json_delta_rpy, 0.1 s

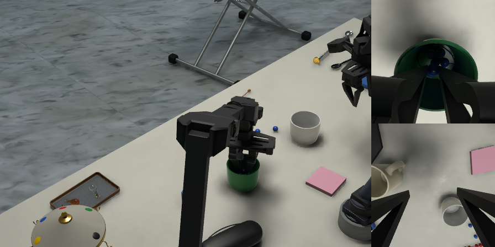R 193 -217 172, -4 1 -100, -4 100 2, 66. L 289 108 47, -1 -2 -100, 84 54 -2, 15. Camera -512 868 1047, 64 -47 -61, -62 -79 -5

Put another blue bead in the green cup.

{"left": {"position": {"x": 0.1, "y": 0.6, "z": 0.0}, "grip": 0.45}}
